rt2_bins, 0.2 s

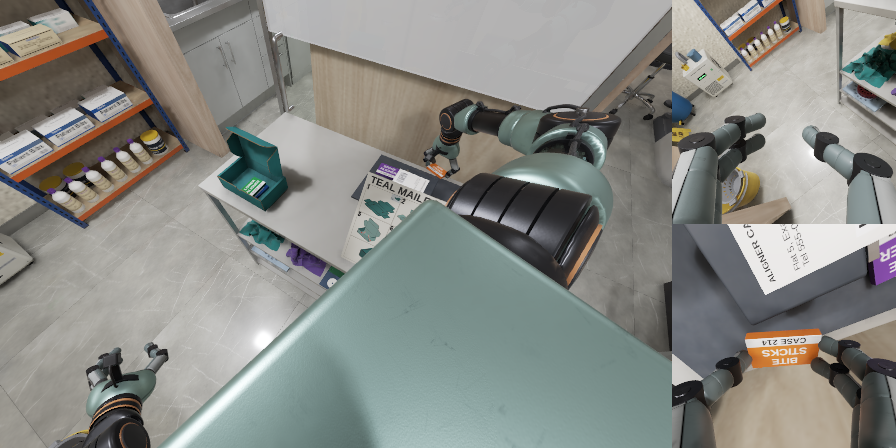R 304 -757 104, -2 -21 -98, 99 -11 1, 61, tips 0 -40 145, 12 41 147, -12 34 146. L 419 236 171, 79 0 -61, -31 -86 -40, 36, tips 0 27 145, 12 -26 146, -12 -26 146. Base. Head -43 58. Camera 99 -50 748, 38 -36 -85, -69 -73 0

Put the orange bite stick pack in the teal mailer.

0 145 153 139 127 129 133 162 128 127 128 128 129 128 128 129 128 128 128 128 128 128 128 184 128 128 128 128 128 128 128 128 128 128 128 128 128 128
